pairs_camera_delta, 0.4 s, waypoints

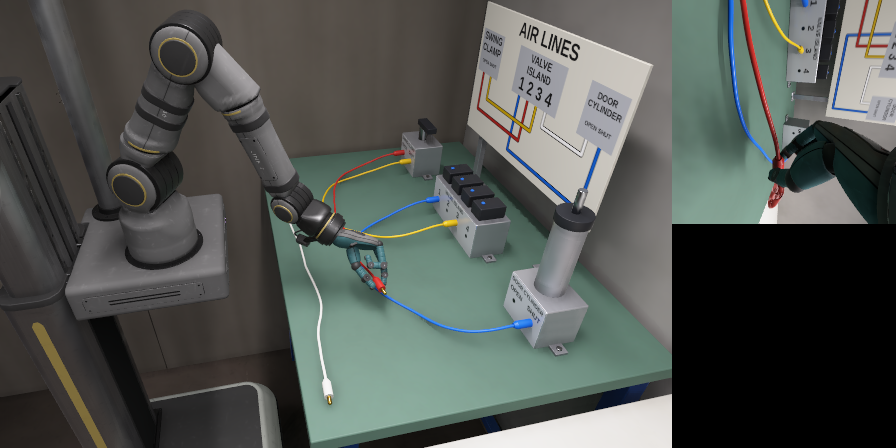R 76 108 879, 32 94 -14, 93 -28 24, 3, tips 12 30 104, 13 52 105, 6 38 53. Base. Camera 655, 0 -82 -58

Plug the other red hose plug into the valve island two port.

position x=+27 y=-53 z=+53 rotation rx=+3.2 ry=-11.1 rz=-15.5 grip=-3 thumb thumb_x=+2 thumb_y=+17 thumb_z=-6 index index_x=+3 index_y=-16 index_z=-6 middle middle_x=+0 middle_y=-1 middle_z=+1 | base forward=+0 left=+0 turn_left=+0.0
